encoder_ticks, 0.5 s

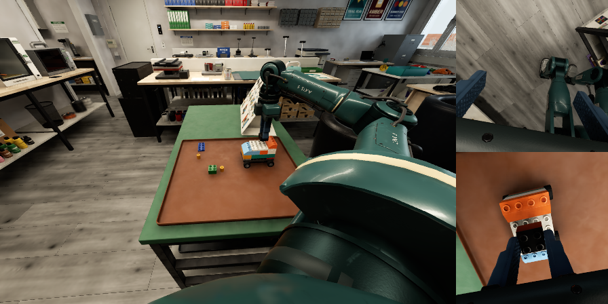R joints 78 88 -64 97 -89 105 -42, 366 -515 1002, -1 0 -100, -78 63 1, 30. L joints 133 90 -109 137 108 -106 50, 271 331 1023, 1 0 -100, 1 -100 0, 110. Torso joints 357. Base. Head -44 37. Camera 92 -60 1299, 57 -55 -60, -69 -72 0
2939,3053,1321,3149,1040,3243,1566,30,3563,3067,809,3604,3278,847,2619,110,357,0,0,2048,1549,2471

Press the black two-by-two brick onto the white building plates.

2913,3063,1303,3162,1034,3199,1572,0,3562,3067,809,3604,3278,847,2619,110,357,0,0,2048,1549,2471
